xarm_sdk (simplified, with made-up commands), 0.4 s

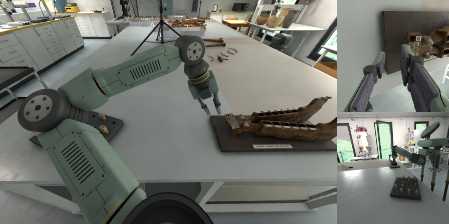R 598 -175 130, 0 -48 -88, -3 -88 48, 26. Base. Head -1 43. Camera 239 -1 452, 73 -1 -68, -1 -100 0
arm.set_servo_cartesian([597.8, -174.6, 130.5, 151.6, -0.9, -1.2])
arm.set_gripper_position(186)
base.move(0.0, 0.0, 0.0)
head.move(-0.5, 43.0)

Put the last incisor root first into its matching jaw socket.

arm.set_servo_cartesian([582.7, -72.8, 131.2, 157.3, -2.0, -4.4])
